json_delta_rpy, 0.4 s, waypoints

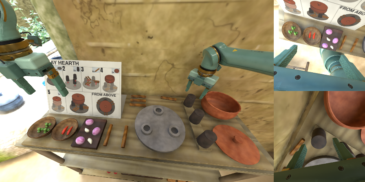R 605 -274 928, 1 0 -100, -71 -70 0, 68. L 406 323 1072, 0 0 -100, 0 -100 0, 110. Base. Head 5 41. Camera 192 7 1282, 75 6 -66, 8 -100 0

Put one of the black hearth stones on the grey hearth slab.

{"right": {"position": {"x": -1.0, "y": 3.5, "z": -49.4}, "rotation": {"roll": 0.0, "pitch": 0.0, "yaw": 0.1}}, "left": {"position": {"x": 0.3, "y": 0.1, "z": -0.2}}, "base": {"forward": 0.1, "left": 0.1, "turn_left": 0.0}}
